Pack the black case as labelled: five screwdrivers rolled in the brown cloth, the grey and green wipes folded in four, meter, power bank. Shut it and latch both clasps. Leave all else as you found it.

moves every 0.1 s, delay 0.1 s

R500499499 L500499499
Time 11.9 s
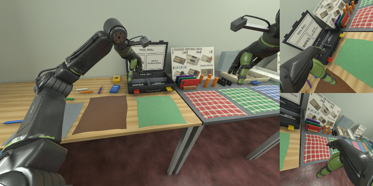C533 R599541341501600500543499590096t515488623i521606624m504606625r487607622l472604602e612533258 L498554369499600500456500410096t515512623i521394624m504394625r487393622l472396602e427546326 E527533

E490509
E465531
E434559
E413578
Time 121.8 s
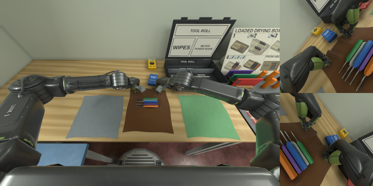C552 R535623346498600503457496590000t515545624i522551626m506547625r490540564l479539558e615574288 L497624347501600503458504409000t516452624i525452625m506454625r491460561l479460555e412568302 E500552

Rr500500497 Lr499500497l500500498
Rr500500497l500500498 Lr499499498l500499498
Rr500500497l500500498
Rl500500498 Lr500499499
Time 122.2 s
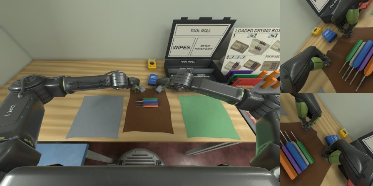C552 R535623346498600503457496590000t515547624i524549625m506546625r491540561l479540555e615574288 L497624346501600503458504409000t516452624i525452625m506454625r490460558l479460552e412568302 E500552

Rr500501497l500501498 Lr500499499l500499499
Rl500501498
Lr500499499
Rr499501499l500501499 Lr500498499
hold
Rr499501499l500501499
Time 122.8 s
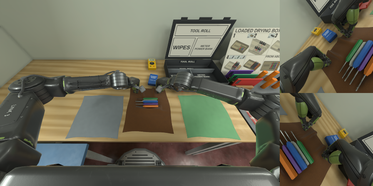C552 R535623346498600503457496590000t515547624i524549625m506546625r490541557l478541551e615574288 L497624346501600504458504409000t516452624i525452625m506454625r490457556l478458551e412568302 E500552

Rr500502499
hold
Rt505537477i494482490
Rt504526486i496488494m499489492r500499502l500499501 Lt504472485i495512494m499511492r500501502l500501501
Rt501504496i500503499m500504498r500499504l501498505 Lt501496496i499499499m500496498r500501504l501501503
Rt500487500i500510500m501514500r500497507l500499506 Lt500513500i499489500m501486500r500504507l501503506
Rt499485501i500512501m501514501r500498508l501498507 Lt499517501i498487501m501485502r500502508l501502507
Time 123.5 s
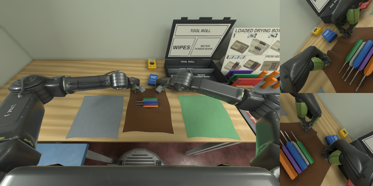C552 R535623346498600503457496590000t516547623i524553625m506549624r490542559l478540554e615574288 L497624346501600504458504409000t516451623i526450625m506452623r490458559l478459553e412568302 E500552

Ri500508500r500499505 Li498487500
Ri500505500r500500502 Lt499510501i498490500m500495501
Rt500496501r500500501l500500501 Lt499508501i499495500l500500501
Rt500493501i499503500m500503500r500500501 Lt499510501m500496500r500500501
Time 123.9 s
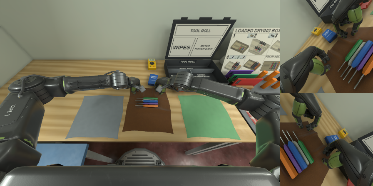C552 R535623346498600503457496590012t515534624i524562625m506561625r490540565l479539559e615574288 L497624347501600504458504409012t515464623i523436625m506439625r490460565l479461559e412568302 E500552

Rt500492501 Lt499511501m500497500
Ri500502500 Lt499510501i501501500
Rt500494500 Lt500509501
Rt500492500i500503500m500504500 Lt500510501i500498500m500497500
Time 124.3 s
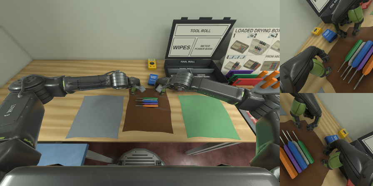C552 R535623346498600503457496590020t515529624i524564625m506564625r490540566l479539560e615574288 L497624347501600504458504409020t515471624i524435625m506436625r490460566l479461559e412568302 E500552

Rt500492500 Lt500510501i500497500
Rm500503500 Lm500497500
Lt500506501
Rt500494500i500503500m500503500 Lt500508501i500497500m500496500
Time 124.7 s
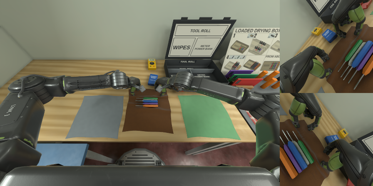C552 R535623346498600503457496590029t515523624i523567625m506568625r490540566l479539560e615574288 L497624347501600503458504409029t515477624i524433625m506433625r490460566l479461559e412568302 E500552

Lm500497500
Rt501492500i500506500m500505500 Lt500510501i500495500m500495500
Ri500504500 Li500496500
Lt500508500
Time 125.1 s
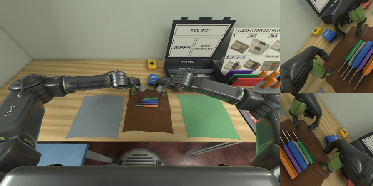C552 R535623346498600503457497590038t516519624i523572625m506572625r490540566l479539560e615574288 L497624347501600503458504409037t515481625i524429625m506429625r490460566l479461559e412568302 E500552

Rt499496501
Rt499498501m500499500 Lt500505500
Rt499506500i500497500m500497499r500500499l500500499 Lt500503500
Rt500512498i500495499m500494498r500500497l501500497 Lt499502500
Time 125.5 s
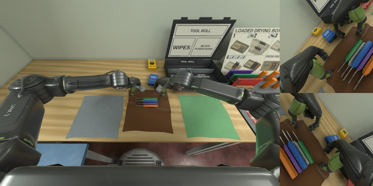C552 R535623346498600503457497590040t516517624i523573625m507573625r490540566l479539560e615574288 L497624347501600503458504409042t516484624i524427625m506427625r490460566l479461559e412568302 E500552

Rt500514498i500494499m500494498 Lt499501500
Rt500509498m500496499r500500497
Rt499502500m500498500r500500497l501501497 Lt499500500m500501500
Rt499490502i500506501m500507502r500500502l500500502 Lt500492499i500504499m500504499r500500499l500500499
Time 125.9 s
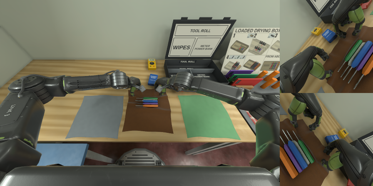C552 R535623346498600503457497590021t516530622i523567624m506566623r490540562l479539557e615574288 L497624347501600503458503409041t515483624i524427625m506427625r490460566l479461559e412568302 E500552

Rt499490502r500501504l500500502 Lt501485498i499507499m500507498r500500497l501500497
R499497499t499490502 L499500499t501483497i499507499m500507498
R500494499500501499500t500493501r500500502l500500502 L500495499500499500500t500502501i500496501m500496501r500500501l500500501
R500490498499502499500 L500489498499498500500i501494501l500500502
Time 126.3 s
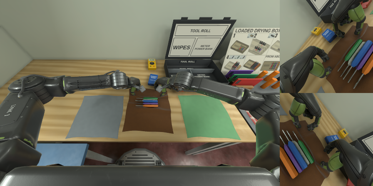C552 R535622346499600503458497590037t515521624i523573625m507573625r490541566l479539558e615573288 L497624346501600503458503409021t516469622i523433624m506434623r490460564l479461557e412568302 E500552

R500485497499503500500t500499500 L500485497499498500500
R500488498t500502500 L500489497l500500501
hold
hold
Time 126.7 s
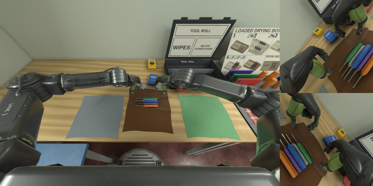C552 R535618345499600502460498592039t515519625i523573625m507573625r490540566l479539559e615572289 L497620346501600502460502408038t515480625i524427625m506427625r490460566l479461559e412566302 E500552

R500495498500501500500 L499495499500499500500
R500492497499501499500 L499492499499498500500
R500492497499501499500 L499491499499498501500
R499494498 L499493499
